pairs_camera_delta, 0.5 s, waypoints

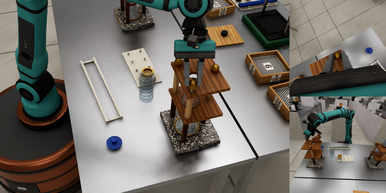R 142 -43 941, 1 95 32, -100 1 -1, 24. Base. Camera 1008, 0 -67 -75

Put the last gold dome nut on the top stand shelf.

position x=+0 y=+9 z=+10 grip=-11 | base forward=+0 left=+0 turn_left=+0.0
